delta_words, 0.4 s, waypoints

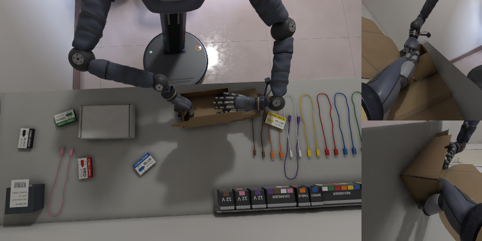R 21 955 151, -1 70 -71, 99 9 8, 8, tips 13 36 122, 21 59 123, 4 59 123, -13 62 122, -28 64 109. L 245 971 232, -50 86 13, 87 49 9, 27, tips 47 -106 75, 26 -143 97, 4 -153 102, -18 -145 98, -40 -124 84. Base. Camera 1778, 1 99 14, 100 -1 0

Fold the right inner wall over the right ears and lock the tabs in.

R left 1 near 4 tipnear 2 ccw 1 tipright 1 close 8t507534483i499482493m500492498r500495500l500495500 L right 1 down 16 away 3 tipright 1 open 4t503504504i500500500m500500500r500500500l500502502 B500500500
